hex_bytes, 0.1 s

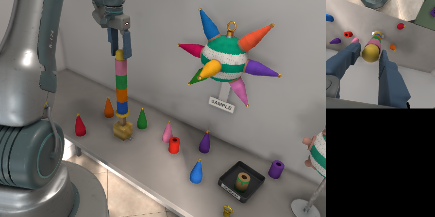R -158 388 928, 1 100 1, -81 0 58, 50. Base. Camera 799, 4 57 82, 100 -7 0

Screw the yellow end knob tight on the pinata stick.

83C7F67FF7FD7FF56B732800800800
